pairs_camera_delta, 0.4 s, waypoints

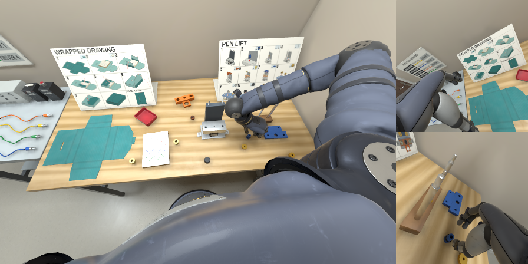R 255 -1 662, 11 49 86, 99 1 -13, 30, tips 15 24 124, 24 69 125, 6 69 125, -10 40 66, -21 39 60. L -485 -117 274, 0 49 87, 36 81 -46, 96, tips 15 12 123, 23 -106 124, 6 -106 125, -10 -40 66, -21 -39 59. Base. Head -21 61. Camera 640, 0 -49 -87

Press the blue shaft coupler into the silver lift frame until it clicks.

R: position x=-3 y=+16 z=+33 rotation rx=+0.0 ry=-0.1 rz=-0.1 grip=+1 thumb thumb_x=+0 thumb_y=-1 thumb_z=+0 index index_x=+0 index_y=+0 index_z=+0 middle middle_x=+0 middle_y=+0 middle_z=+0 ring ring_x=+0 ring_y=+0 ring_z=-1 little little_x=+0 little_y=+0 little_z=+0 | L: position x=+0 y=+0 z=+0 thumb thumb_x=+0 thumb_y=+0 thumb_z=+0 index index_x=-1 index_y=+0 index_z=+0 middle middle_x=+0 middle_y=+0 middle_z=+0 ring ring_x=+0 ring_y=+0 ring_z=+0 little little_x=+1 little_y=+0 little_z=+1 | base forward=+0 left=+0 turn_left=+0.0 | head pan=+0.1 tilt=+0.0
